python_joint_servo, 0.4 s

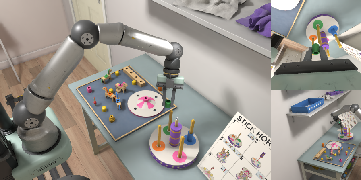R joints 7 40 -12 79 -17 77 -56, 553 -222 988, -34 -33 -88, 71 -71 -1, 24. Torso joints 501. Camera 55 -749 1708, 40 63 -67, 83 -56 -3
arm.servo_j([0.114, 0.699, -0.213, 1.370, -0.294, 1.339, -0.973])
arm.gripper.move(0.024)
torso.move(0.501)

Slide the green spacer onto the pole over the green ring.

arm.servo_j([0.139, 0.730, -0.214, 1.323, -0.296, 1.339, -0.999])
arm.gripper.move(0.000)
